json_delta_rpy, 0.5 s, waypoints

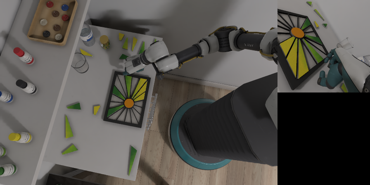R 442 -424 36, 3 -12 -99, 100 -4 4, 16, tips 17 26 106, 17 69 107, 7 44 74, -10 40 66, -22 39 59. Base. Camera 529 -74 1038, -8 -23 -97, -94 33 -1

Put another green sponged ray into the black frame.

{"arm": {"position": {"x": 5.3, "y": -65.8, "z": -2.0}, "rotation": {"roll": -2.1, "pitch": -0.2, "yaw": 37.7}, "grip": 0.16, "thumb": {"thumb_x": 0.4, "thumb_y": -0.2, "thumb_z": 0.0}, "index": {"index_x": 0.0, "index_y": 0.1, "index_z": 0.0}, "middle": {"middle_x": -0.5, "middle_y": 0.0, "middle_z": 0.5}, "little": {"little_x": 0.0, "little_y": 0.2, "little_z": 0.3}}}
